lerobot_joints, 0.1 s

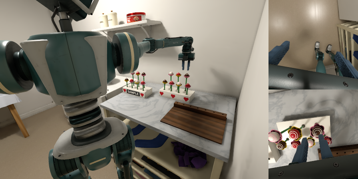R joints 94 43 89 57 -89 -86 -43, 246 -772 253, 6 -9 -99, -84 -55 0, 26. L joints 83 59 -75 97 -93 100 -142, 473 317 270, 0 0 -100, 0 -100 0, 110. Torso joints 490. Base. Camera -513 -33 508, 87 -32 -38, -38 -92 -8
{"right_j1.pos": 93.8, "right_j2.pos": 42.8, "right_j3.pos": 89.3, "right_j4.pos": 56.6, "right_j5.pos": -89.2, "right_j6.pos": -85.6, "right_j7.pos": -42.7, "right_grip.pos": 24, "left_j1.pos": 82.9, "left_j2.pos": 58.5, "left_j3.pos": -74.7, "left_j4.pos": 97.1, "left_j5.pos": -92.5, "left_j6.pos": 99.6, "left_j7.pos": -142.0, "left_grip.pos": 100, "t1.pos": 489.8, "forward.pos": 0.0, "left.pos": 0.0, "turn_left.pos": 0.0}

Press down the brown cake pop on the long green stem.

{"right_j1.pos": 95.5, "right_j2.pos": 38.9, "right_j3.pos": 86.1, "right_j4.pos": 58.6, "right_j5.pos": -91.3, "right_j6.pos": -90.3, "right_j7.pos": -40.9, "right_grip.pos": 56, "left_j1.pos": 82.9, "left_j2.pos": 58.5, "left_j3.pos": -74.7, "left_j4.pos": 97.1, "left_j5.pos": -92.5, "left_j6.pos": 99.6, "left_j7.pos": -142.1, "left_grip.pos": 100, "t1.pos": 489.7, "forward.pos": 0.0, "left.pos": 0.0, "turn_left.pos": 0.0}
